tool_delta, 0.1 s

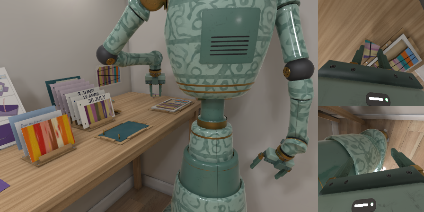R 473 571 856, -32 87 38, 91 39 -14, 110. L -26 281 1215, -1 98 20, 100 1 1, 39. Base. Camera 1139, -1 28 96, 100 2 0

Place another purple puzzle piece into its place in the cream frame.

R500500500 L489542500496498542494 B500500500
